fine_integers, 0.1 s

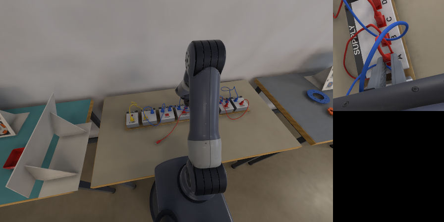R 489 -156 93, 0 -53 -85, -100 -1 0, 12. Base. Head -10 54. Camera 13 140 770, 58 -10 -81, -18 -98 0
48929,-15623,9307,19096,-18958,5476,1184,0,0,0,-1761,9430

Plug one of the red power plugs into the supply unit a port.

48966,-15690,8924,19092,-18959,5491,0,1,0,1,-1743,9434
